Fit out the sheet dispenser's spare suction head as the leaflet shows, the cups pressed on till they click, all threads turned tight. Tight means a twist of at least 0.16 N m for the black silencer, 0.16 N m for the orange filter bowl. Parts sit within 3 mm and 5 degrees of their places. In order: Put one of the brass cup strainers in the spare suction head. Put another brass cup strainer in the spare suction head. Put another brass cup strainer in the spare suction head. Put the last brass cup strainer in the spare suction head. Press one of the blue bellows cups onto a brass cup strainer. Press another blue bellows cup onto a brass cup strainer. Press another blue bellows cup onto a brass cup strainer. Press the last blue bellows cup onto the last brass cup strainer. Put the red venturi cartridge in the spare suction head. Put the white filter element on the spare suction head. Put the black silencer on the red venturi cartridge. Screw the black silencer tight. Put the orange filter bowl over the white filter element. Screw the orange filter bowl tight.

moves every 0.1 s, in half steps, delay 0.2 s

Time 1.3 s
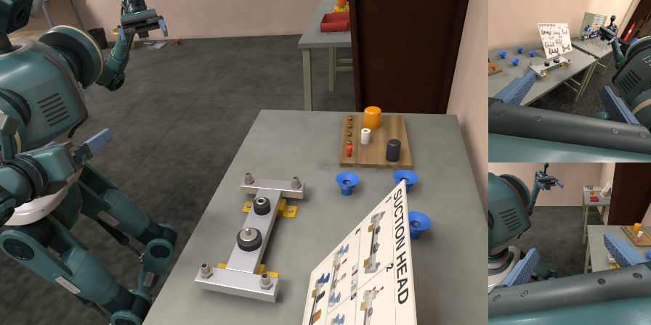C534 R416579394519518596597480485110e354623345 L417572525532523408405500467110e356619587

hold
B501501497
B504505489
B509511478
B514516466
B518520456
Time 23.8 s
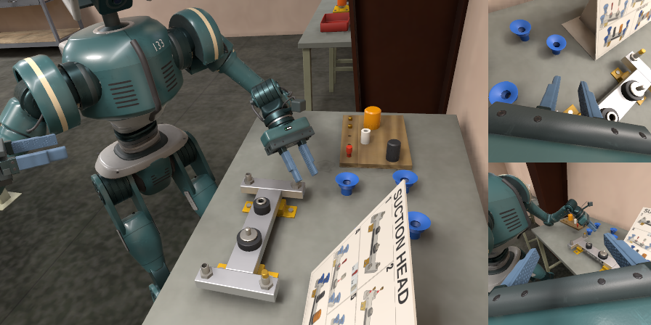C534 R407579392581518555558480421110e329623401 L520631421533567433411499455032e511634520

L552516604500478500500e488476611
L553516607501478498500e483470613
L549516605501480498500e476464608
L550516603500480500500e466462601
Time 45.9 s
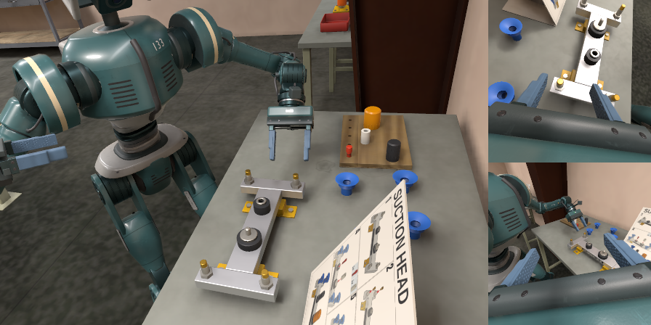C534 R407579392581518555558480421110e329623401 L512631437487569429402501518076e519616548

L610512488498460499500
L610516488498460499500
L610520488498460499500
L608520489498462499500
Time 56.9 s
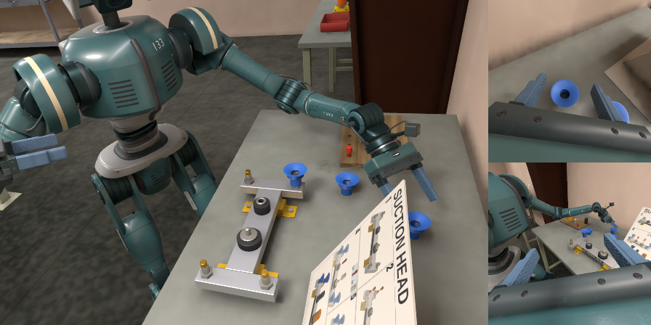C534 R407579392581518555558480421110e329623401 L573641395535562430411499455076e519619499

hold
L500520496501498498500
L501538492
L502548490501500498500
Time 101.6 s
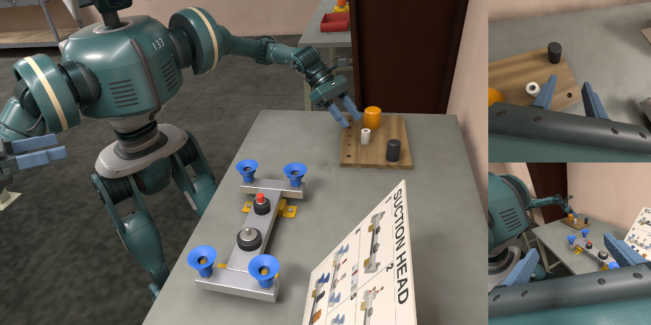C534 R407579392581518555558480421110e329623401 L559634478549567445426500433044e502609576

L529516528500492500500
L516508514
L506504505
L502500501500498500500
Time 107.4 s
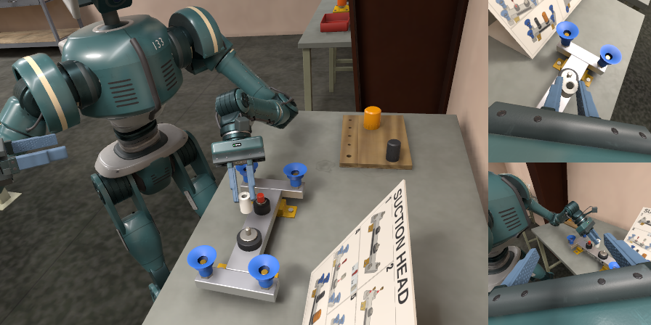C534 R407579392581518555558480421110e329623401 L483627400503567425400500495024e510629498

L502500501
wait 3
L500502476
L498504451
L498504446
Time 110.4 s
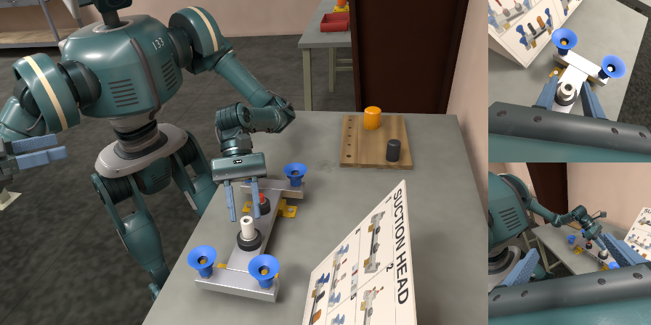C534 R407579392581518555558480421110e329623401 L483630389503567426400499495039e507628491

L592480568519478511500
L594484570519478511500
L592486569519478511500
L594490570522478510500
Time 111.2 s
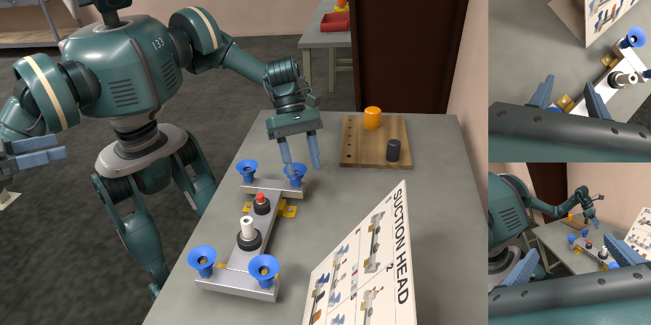C534 R407579392581518555558480421110e329623401 L516624414511584447406492468051e521619505

L591514571520478509500e523470546
L593518572520476509500e526460549
L593518572519476511500
L591518571521478512500
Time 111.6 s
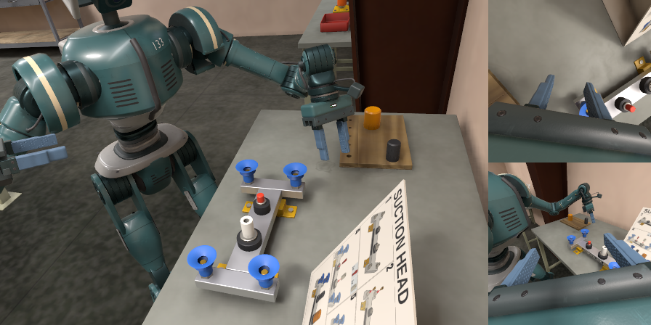C534 R407579392581518555558480421110e329623401 L539627431511593464414491449051e525614514

L591518571522478510500e518462528
L591520571520478509500e518460523
L589520570519478511500e511472509
L585520569519478511500
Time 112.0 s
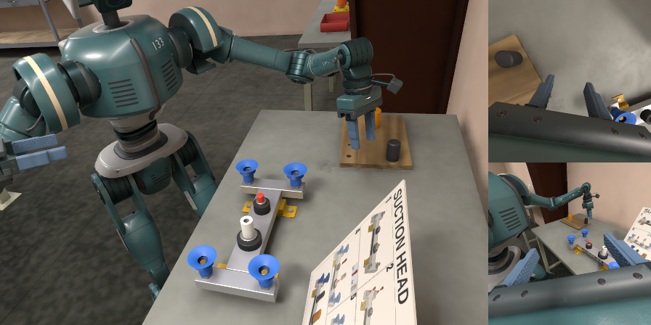C534 R407579392581518555558480421110e329623401 L559631446508598481425493435051e530606521

L579518564518480508500
L568516554516482507500
L547512536512488503500
L528508521506494501500
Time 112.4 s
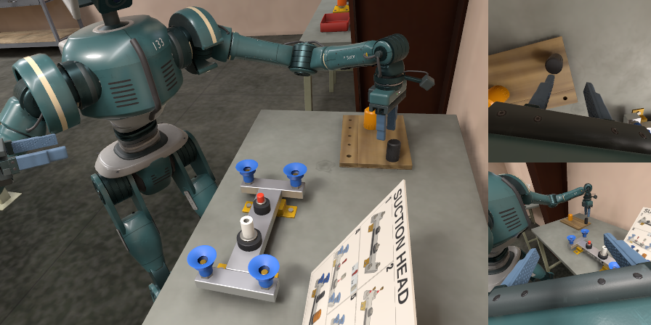C534 R407579392581518555558480421110e329623401 L575635459502600494435497424051e532601521

L511504509503498499500
hold
hold
hold
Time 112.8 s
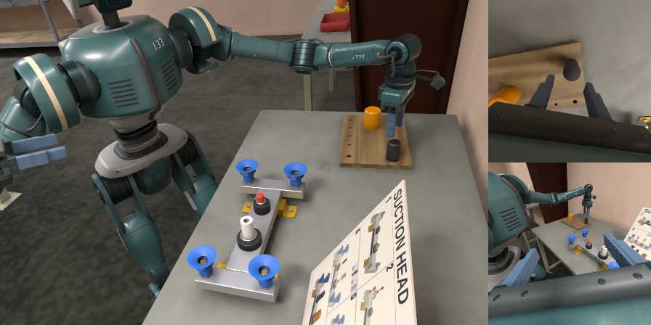C534 R407579392581518555558480421110e329623401 L582637464500600500439500420051e533598519

hold
L502512496
L502526495
L503548493502498501500
L502562495
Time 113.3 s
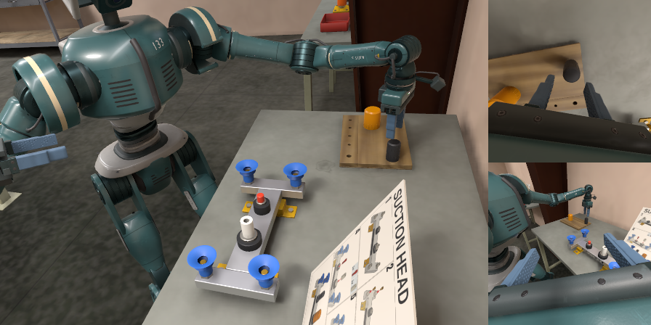C534 R407579392581518555558480421110e329623401 L582639464501600500439500420051e533599519

L500554496
L500538500
L500522500
L500514500
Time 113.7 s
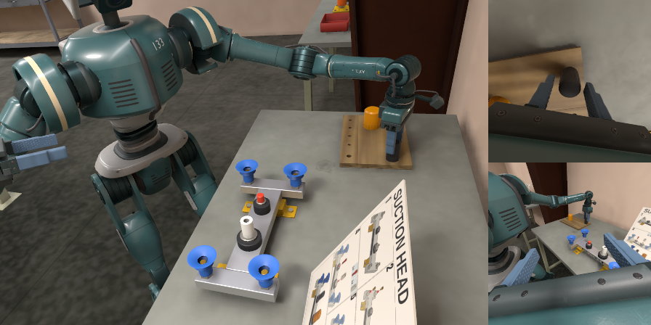C534 R407579392581518555558480421110e329623401 L582650463500600500440500420051e531602518

hold
L500502500
L500500500499500502474
hold
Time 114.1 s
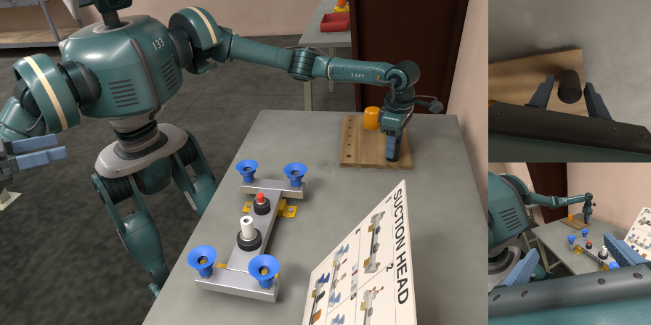C534 R407579392581518555558480421110e329623401 L582653463500600500440500420051e531603517

L500500500500500500500
hold
L500500500
hold
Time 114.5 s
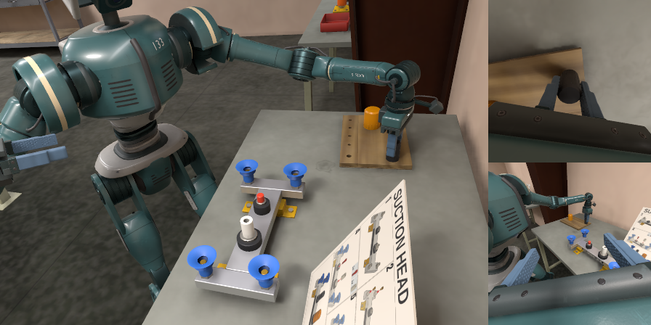C534 R407579392581518555558480421110e329623401 L582653463500600500440500420034e531603517

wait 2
L500488500
L495474498500502500500
L464456482500510500500
L431442467500520500500
L417438461500524500500
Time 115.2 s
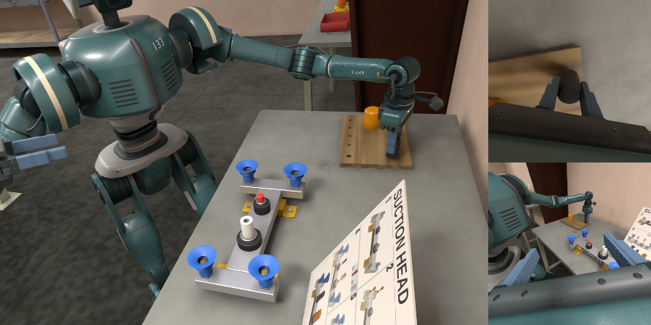C534 R407579392581518555558480421110e329623401 L581649462500600500439500421033e531602518

L415440460499524502500e507480503
L410444456501524503500e512464499
L408450455502522501500e513456495
L405458453500522500500e511456490
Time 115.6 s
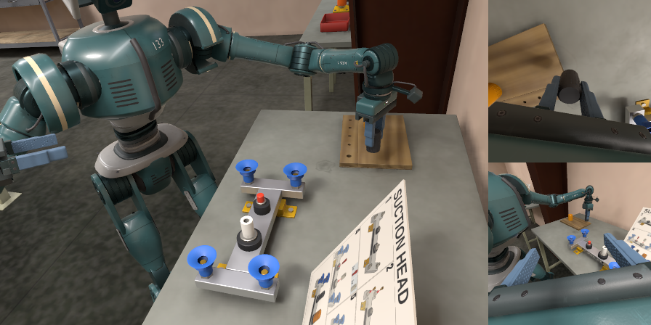C534 R407579392581518555558480421110e329623401 L563636454500600500426500433033e532601520

L401464452499524502500e509456484
L399472451499524502500e508456473
L398478450499524502500e506454463
L398484448499524502500e501464454
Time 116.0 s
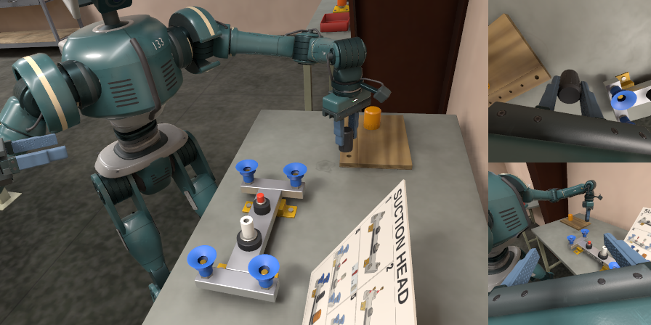C534 R407579392581518555558480421110e329623401 L543627444501600500416501446033e534591518

L400490449501524503500e494486445
L398498448500524500500e490490439
L398506448500524500500e487482435
L399512451500524500500
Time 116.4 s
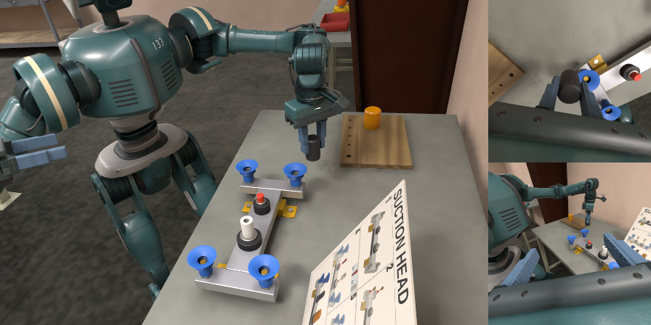C534 R407579392581518555558480421110e329623401 L521624433500600500407500463033e534585508

L405516453500522500500
L419520460500520500500
L436518467499516502500
L455514478499510502500
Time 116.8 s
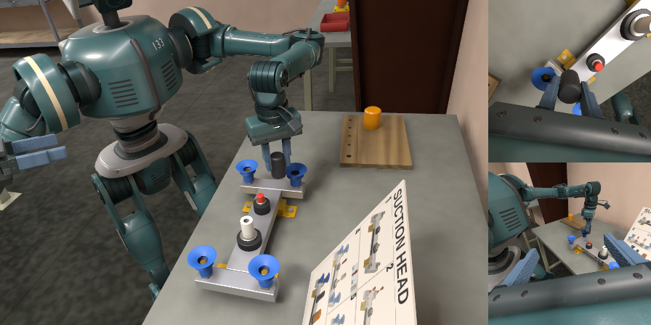C534 R407579392581518555558480421110e329623401 L499627423501600500402501479033e531583493

L473508486500506500500
L489504495
hold
L500500500
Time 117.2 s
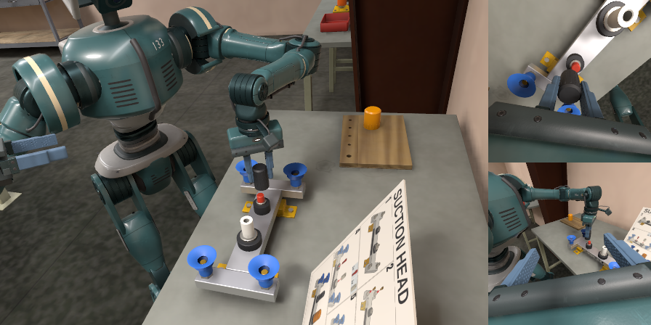C534 R407579392581518555558480421110e329623401 L491630419500600500401500486033e527585485

hold
hold
hold
L499502488
L495506476
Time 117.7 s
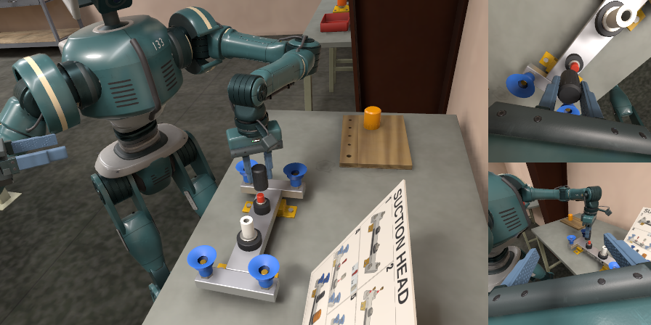C534 R407579392581518555558480421110e329623401 L491630419500600500401500486033e527585485

L495510478
L497512488498500499500
L500516496
L499518497
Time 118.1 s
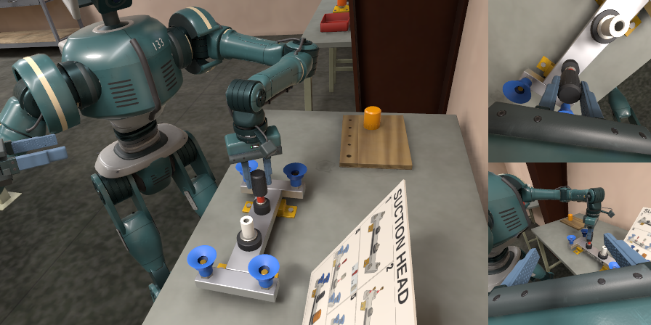C534 R407579392581518555558480421110e329623401 L490631415500600500401500486033e525585482

L501518498
L500516500
L500514500
L500510500
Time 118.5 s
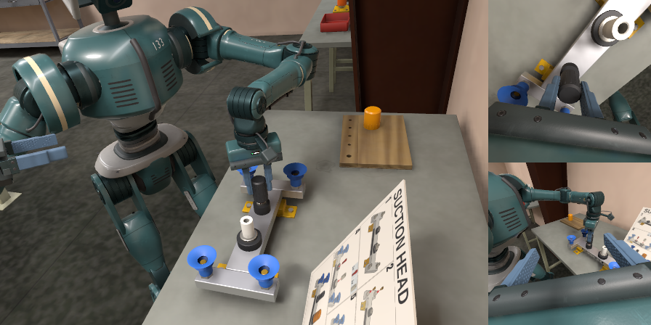C534 R407579392581518555558480421110e329623401 L490635415500600500401500486033e525587482

L500506500
hold
hold
L500500500500544500500
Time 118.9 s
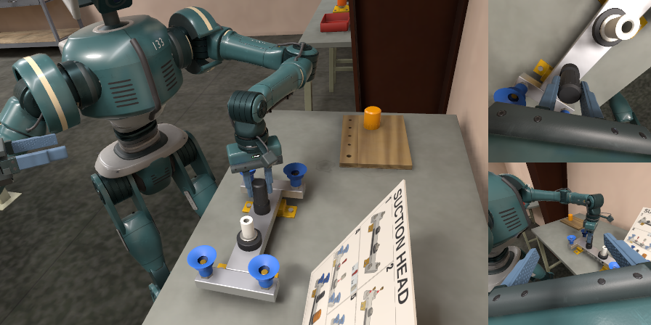C534 R407579392581518555558480421110e329623401 L490637415500600499401500486033e525588482

L500500500502588501500
L500500500502606501500
L502500501502606501500
L502500501502606501500
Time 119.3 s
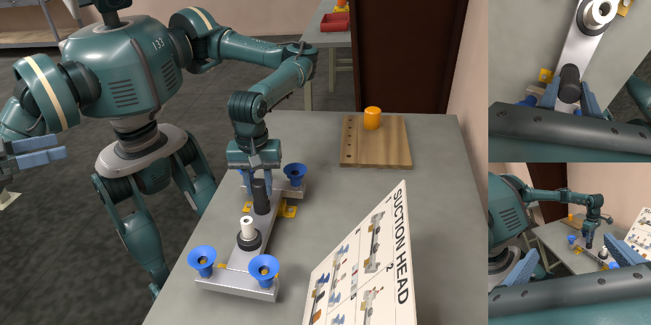C534 R407579392581518555558480421110e329623401 L489637415500600500404500527033e525587482

L502500501502604501500
L502500501502606501500
L502500501503606499500
L502500501503606499500
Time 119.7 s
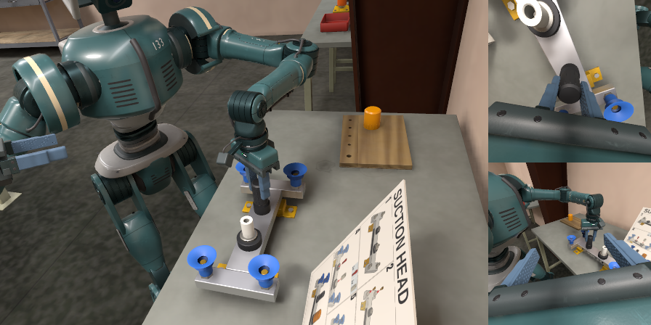C534 R407579392581518555558480421110e329623401 L489637415500600499443501582033e525586482

L502500501503606499500
L502500501503606499500
L502500501503606499500
L503500499503606499500
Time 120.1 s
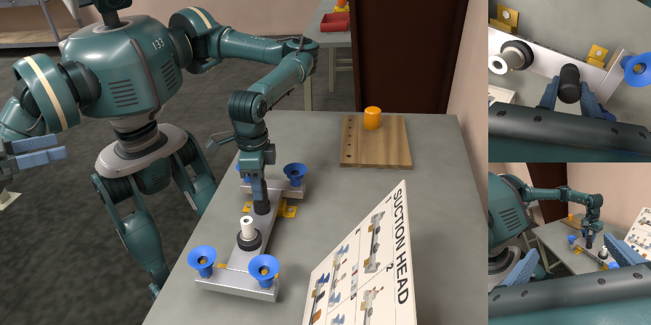C534 R407579392581518555558480421110e329623401 L489637415500600499518501598033e525584483

L503500499503606499500
L503500499503606499500
L503500499503606499500
L503500499503606497500
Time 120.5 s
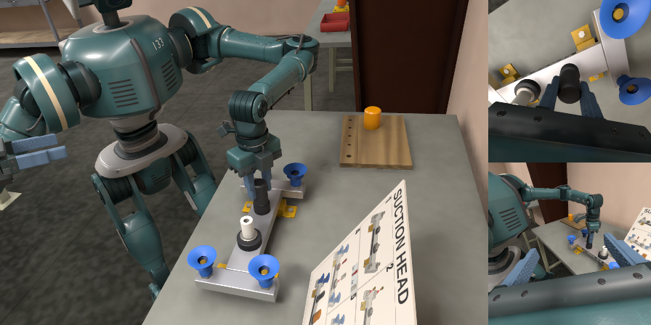C534 R407579392581518555558480421110e329623401 L489637415499600499587501549033e526583483

L501500498502598496500
L501500498501562498500
L501500498501522498500
hold
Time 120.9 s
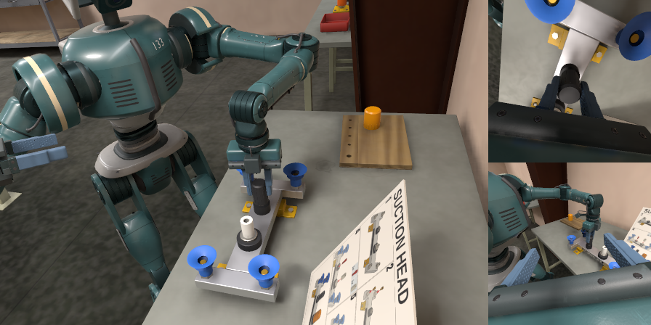C534 R407579392581518555558480421110e329623401 L489637415499600499597501478033e526582483

hold
L501500498501502498511
L501500498501496498500
L500500500501456498500
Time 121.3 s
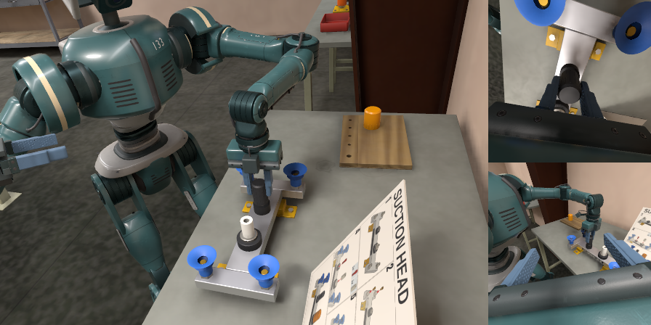C534 R407579392581518555558480421110e329623401 L489637415499600500596501473033e526582483

L500500500501414498500
L499500502498394499500
L500500500498390499500
L500500500500388500500
